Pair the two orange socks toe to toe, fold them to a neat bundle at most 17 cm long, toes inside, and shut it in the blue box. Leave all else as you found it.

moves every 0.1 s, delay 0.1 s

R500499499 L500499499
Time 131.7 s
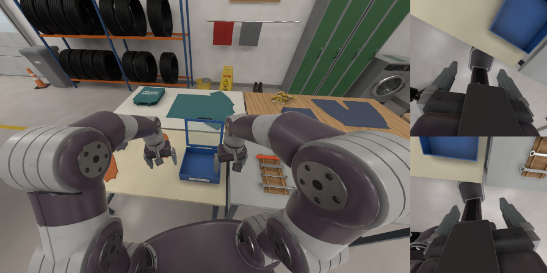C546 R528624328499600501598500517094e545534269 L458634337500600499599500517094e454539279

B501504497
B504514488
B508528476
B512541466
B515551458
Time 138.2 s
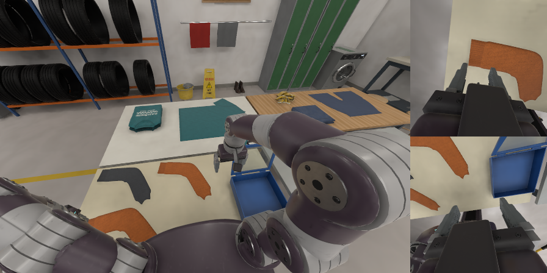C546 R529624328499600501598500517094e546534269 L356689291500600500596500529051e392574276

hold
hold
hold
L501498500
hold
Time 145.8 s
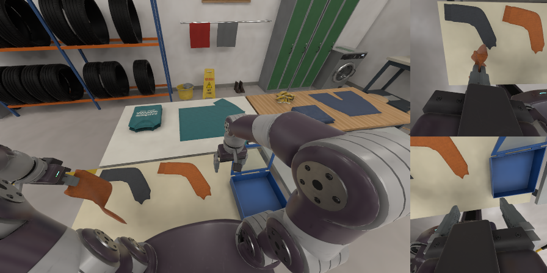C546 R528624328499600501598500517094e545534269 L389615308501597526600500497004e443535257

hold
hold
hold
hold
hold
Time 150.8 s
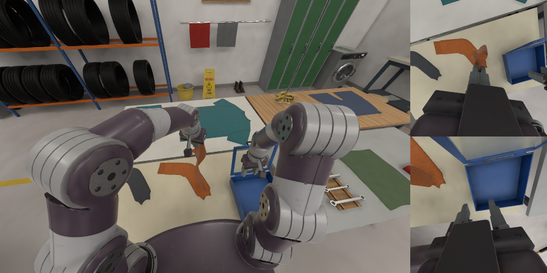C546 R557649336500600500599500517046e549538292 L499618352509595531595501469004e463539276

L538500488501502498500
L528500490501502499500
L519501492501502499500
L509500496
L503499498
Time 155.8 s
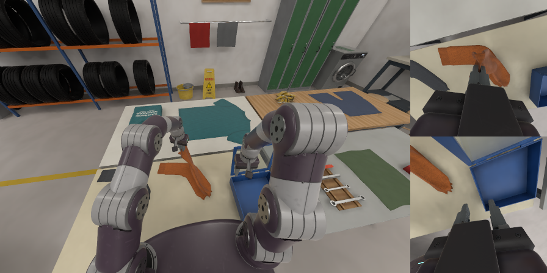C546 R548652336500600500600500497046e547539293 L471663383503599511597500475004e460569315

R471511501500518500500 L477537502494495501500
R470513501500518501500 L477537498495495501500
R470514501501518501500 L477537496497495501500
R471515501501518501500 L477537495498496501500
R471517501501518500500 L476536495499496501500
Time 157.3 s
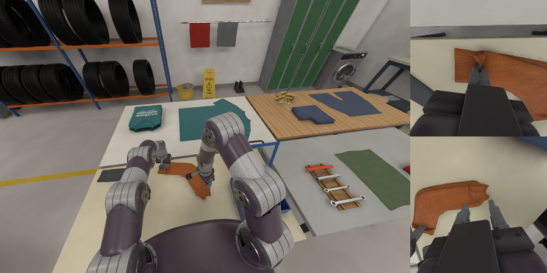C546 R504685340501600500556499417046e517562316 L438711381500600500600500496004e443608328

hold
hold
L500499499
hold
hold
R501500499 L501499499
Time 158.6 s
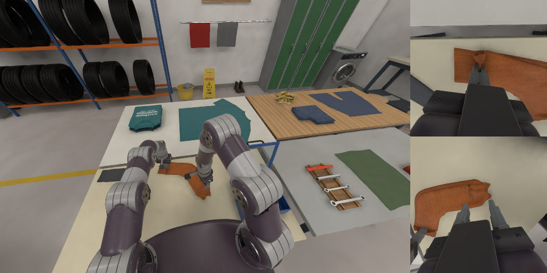C546 R503687340500600500553500415046e516564318 L438711381500600500600500496004e443609328

R499508497 L491499499
R499518496500501500500 L491499500500499500517
R498529496 L491500500
R498537495501501500500 L492498500
R498534496501501500500 L495489499
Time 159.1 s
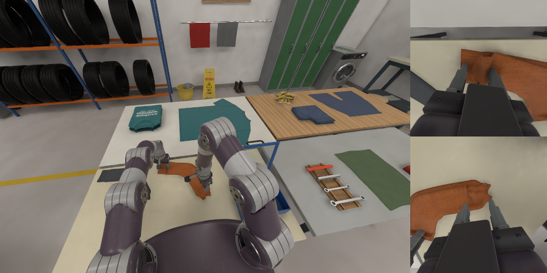C546 R503694339500600499553499415046e513571321 L434711382500600500600500496050e441610328

R499526497 L496478499500501500503
R500520499 L491467499
R501517499 L485462498500501501503
R501515499 L481469499500502501500
R501513499 L482480499
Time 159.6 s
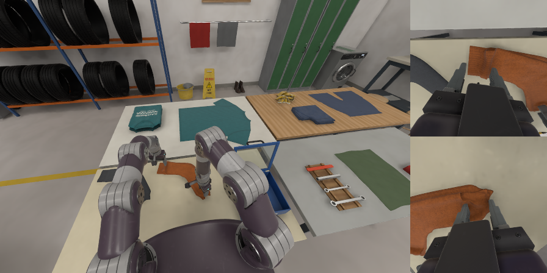C546 R502709339500600500552500414046e509583326 L429699382500600501600500495056e438600326

R500508499 L489491499
hold
L500499500
hold
hold
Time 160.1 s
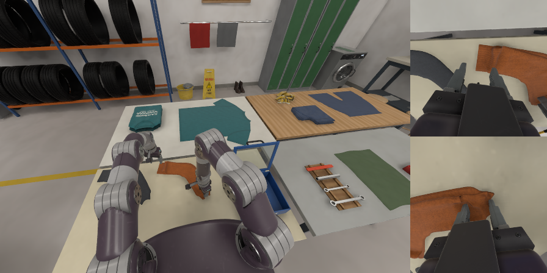C546 R502711339500600501552501414046e509586327 L424694382500600500600500494056e436597326

R499504502499500500490
R498504504499500500490
R498503505498500499490
R497503506499500499490
R497503505499500499490
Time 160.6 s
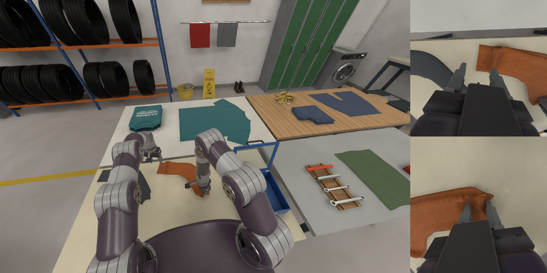C546 R501711341499600501552501414026e509586327 L424694382500600500600500494056e436597326

R496503505499500500490 L501499499
R498503503499500500492
R499501501500500500492
R499493501500499500500
R497482505500498500500
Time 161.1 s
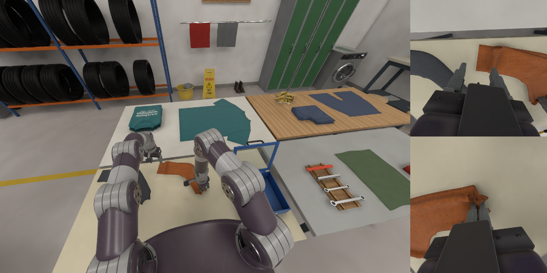C546 R499711343500600500552500414008e508586327 L424694382500600500600500494056e436597326

R491471511500496500500
R485465516500494500500
R479468523500491500500
R475477529499489500500
R472488533499488500500
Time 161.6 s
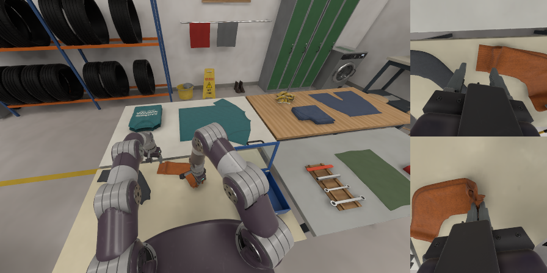C546 R493697350500600501559501419007e509577324 L424694382500600500600500494056e436597326

R470495535500488500500
R470501534501488500500
R470506533501488500500
R474516529500489501500
R479526524500491501500
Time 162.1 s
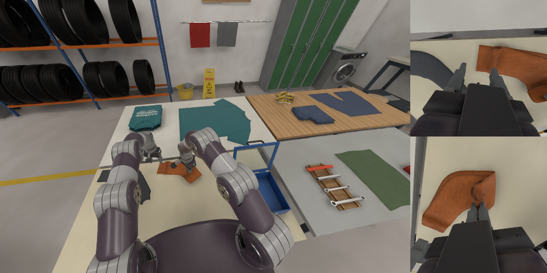C546 R477695368501600500575499434007e504588328 L424694382500600500600500494056e436597325

R487528516501495501500
R494524508501497501500
R498514502
hold
hold
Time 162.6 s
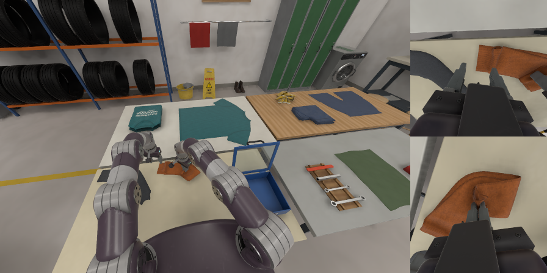C546 R471707375500600499581499442007e501605331 L424694381500600500600500494056e436597325

R501500499501500500500
hold
hold
hold
hold
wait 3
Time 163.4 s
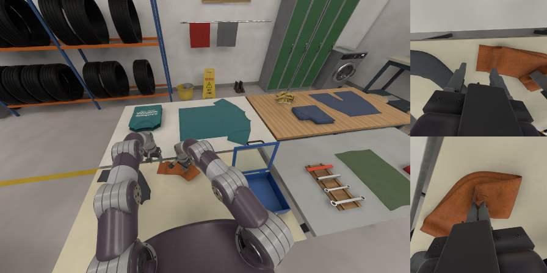C546 R471707376500600500581500442007e501605331 L424694382500600500600500494056e436597325

R501497499500500500505
R500495500500500500517
R500494500
R500493500
R500486500
R502479500500500500505
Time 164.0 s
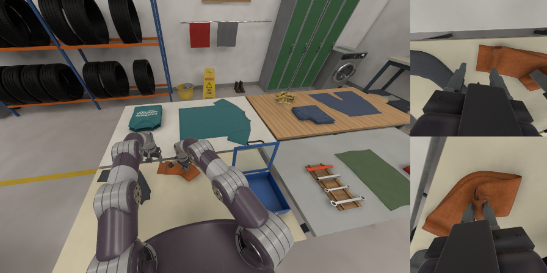C546 R470705376500600500581500442024e501604331 L424694382500600500600500494056e436597325

R510471500500498500500
R520468500500495500510 L502500498
R533474501500491500500 L508506497
R544483503499488500511 L515514495
R550490503499487500500 L519523495
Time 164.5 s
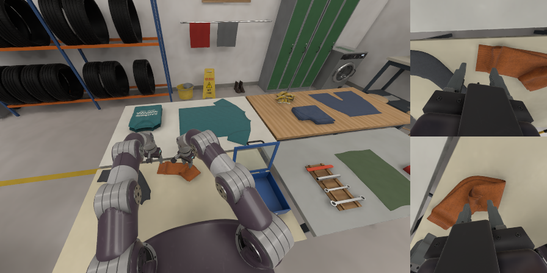C546 R478692377500600501585501448039e506590331 L425695381500600500600500494056e437597325

R551492503499487500510 L519527495
R551493503499487500500 L513524497
R550493503500487500510 L507519498
R550494502500487499500 L504516498
R547494502500488499505 L503514498
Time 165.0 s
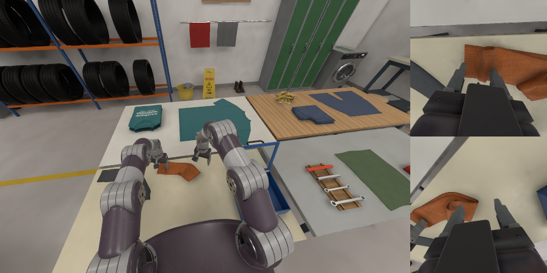C546 R504688378499600500595501470070e520580333 L432708379499600500600501494056e440605327

R538496502500490499500 L501508500
R527497502500493499500
R514499500
R505500499500499500500
hold
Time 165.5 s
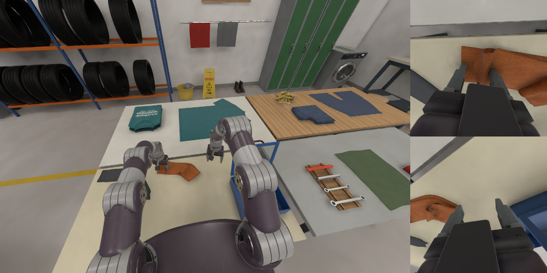C546 R520686380500600500599500485075e530577334 L433712380500600500600500494056e440608327

hold
hold
L504501498500500500481
L508501498500500500463
L511501498
L510501498500500500490
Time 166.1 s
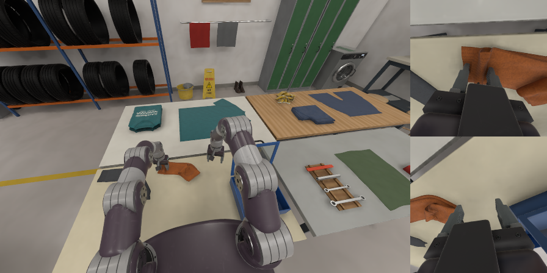C546 R521686380500600500599500485075e530577334 L434712380500600500600500494026e441608327

L510501498500500500491
L510502498500500500492
L507502497500500500495
L504500497
L503492497500501500500
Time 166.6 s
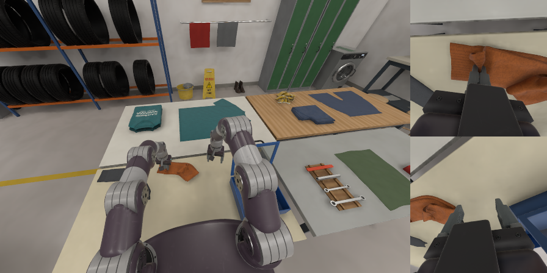C546 R521686380500600500599500485075e530577334 L439712380500600501600500494005e443607328

L506481497500503500500
L514468496500506500500
L523462493500508500490
R500498498500500500500 L531465490499511500500
R500499499 L537471489499514500500
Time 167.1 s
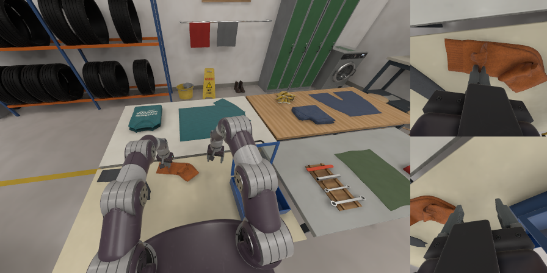C546 R521686380500600500599500485075e531577334 L445701377500600501599500486004e447595325

L542481488499516500500
L545488488499517500500
L546494488499517499500
L546499487499517499500
L542511489500516499500
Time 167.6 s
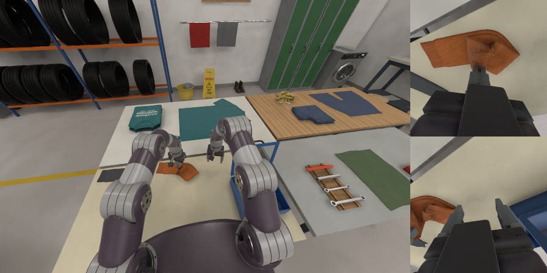C546 R521686380500600500599500485075e530577334 L466692372500600500591501459004e460585322

L535522490500513500500
L523526493500509500500
L512523496500505499510
L504511498501502499508
L501500498501500499520
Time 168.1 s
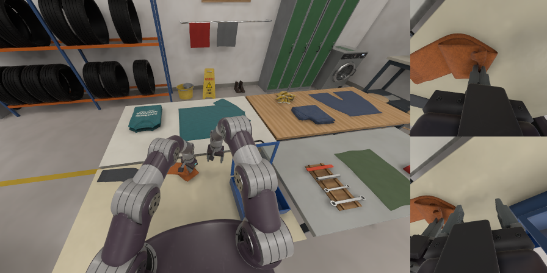C546 R520686380500600500599500485075e530577334 L481702368500600500582500442004e469592322

L501494498
L501493498500500500500
L501486499
R498499499500499500500 L499478498500500500507
R491498498500494500500 L491471494
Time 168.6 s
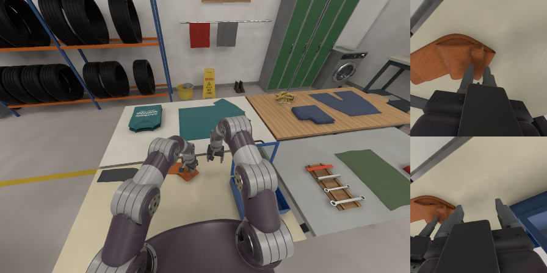C546 R520686380500600500599500485075e530577334 L482699368500600500581500442024e470590322

R482497496500487500500 L481468488500500500514
R471496494500479500500 L469474482
R462495493500473500500 L459483478499500500514
R458495493500470500500 L455490476
R458496494500470500500 L454492475499500500515
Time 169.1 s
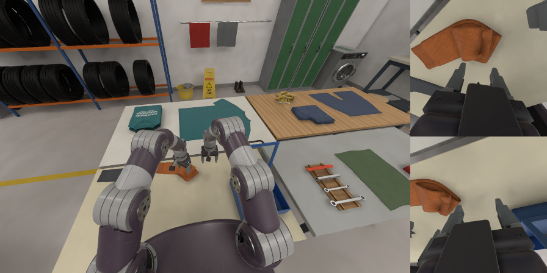C546 R509685378500600500599500514075e523577333 L470686361500600501581500442059e462576316

R459496493500470501500 L455493475
R459496493500470501500 L455494475500500501513
R459495493500470501500 L455494475
R460496493500472501500 L457495476499500501507
R468497494500477500500 L465496481499500501500
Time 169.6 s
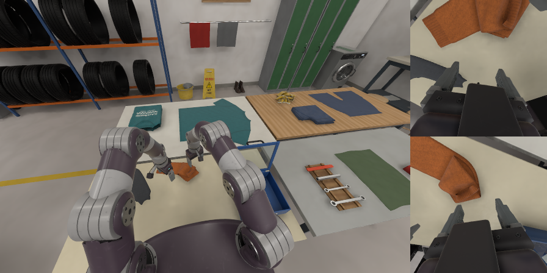C546 R487683375500600500577500564075e511580329 L447683349501600501581500442087e448567310

R479497496500484500500 L476497486
R490498498500491501500 L488498492
R498499499
hold
hold
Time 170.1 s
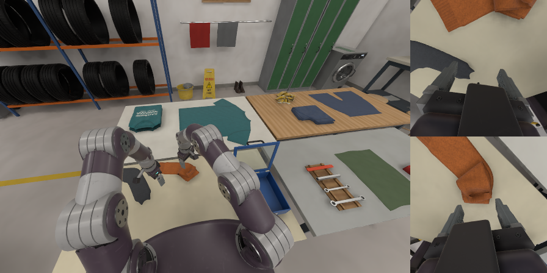C546 R477682374500600500558500582075e506582328 L436682344501600500581500442094e442565307

hold
hold
R509495492 L498501508500496500495
R520490484 L496502519500491500485
R531485476 L495505530500486500500
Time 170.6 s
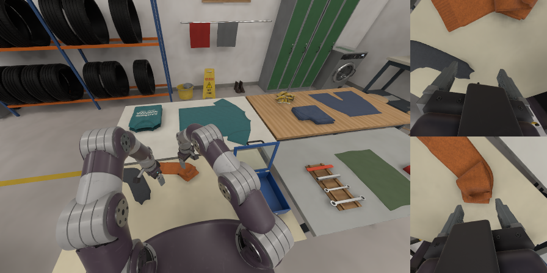C546 R478682373500600500558500581075e507581327 L436682345500600500582500443088e442566308

R539483471 L493507538500483500490
R543482467 L492510543501480500500
R544484465 L491513545501480501491
R544486464 L492516543501481501500
R543489466 L492517539501482500496
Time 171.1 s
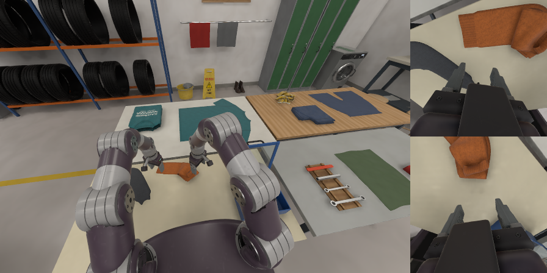C546 R497674358499600501558500581075e518563319 L432687366500600499596500472060e440579318

R536493472 L494516531502486500500
R526496479 L496513521502491500500
R514497488 L498507510501495501500
hold
hold
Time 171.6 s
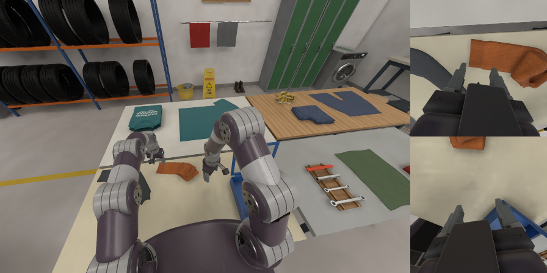C546 R513671346499600501558500581075e526554312 L429694380500600499600500493056e438595325

hold
L501509501501500500496
L503519503501500500494
L504526503
L503526502
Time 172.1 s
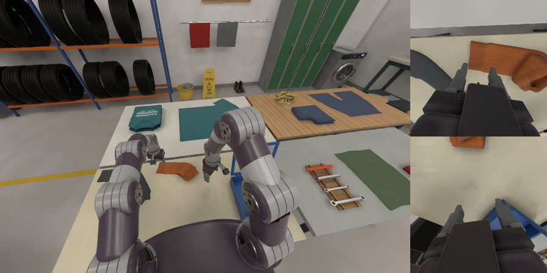C546 R513671346500600500558500581075e526554312 L430698381500600500600500494050e438598326

L503523500
L503519500
L502516499
L501514498
L501508498
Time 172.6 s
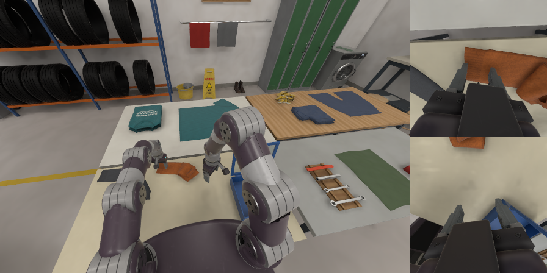C546 R513671346500600500558500581075e526554312 L431710381500600500600500493050e439609327

hold
hold
L500502499
L501502499500500500490
L504502499500500500490
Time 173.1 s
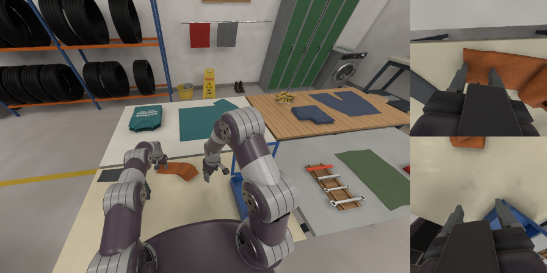C546 R513671346500600500558500581075e526554312 L431712381500600501600500493049e439611328

L507502499500500500490
L509502498500500500490
L510502497499500499490
L510502497499500499490
L510502498500500500490
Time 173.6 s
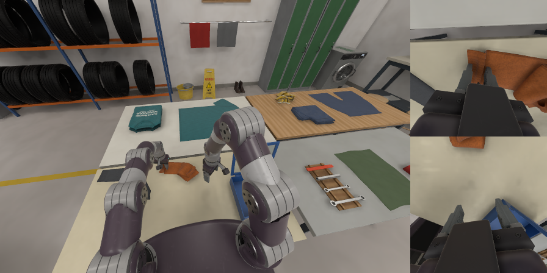C546 R513671346500600500558500581075e526554312 L434712381500600500600500494030e441611328

L507502498500500500490
L503500497
L503491497500501500490
L507478496500503500490
Re499498505 L515465495500505500495e503485499
